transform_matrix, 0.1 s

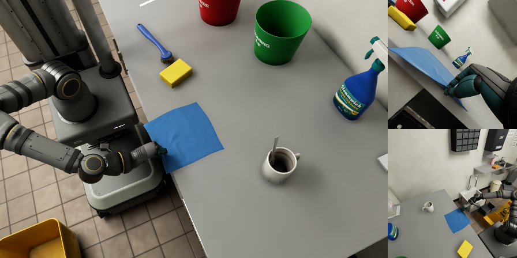R 403 212 16, 0 50 -86, -1 86 50, 0, tips 13 33 106, 14 44 106, 5 37 59. Camera 784 173 842, -45 17 -88, 40 92 -2
matrix: -1.000 -0.010 -0.004 0.403 -0.011 0.865 0.502 0.212 -0.001 0.502 -0.865 0.016; gripper: 0.000; thumb: 0.013 0.033 0.106; index: 0.014 0.044 0.106; middle: 0.005 0.037 0.059

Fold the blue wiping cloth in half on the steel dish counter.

matrix: -1.000 -0.011 -0.002 0.403 -0.011 0.951 0.310 0.217 -0.001 0.310 -0.951 0.021; thumb: 0.013 0.039 0.105; index: 0.015 0.039 0.104
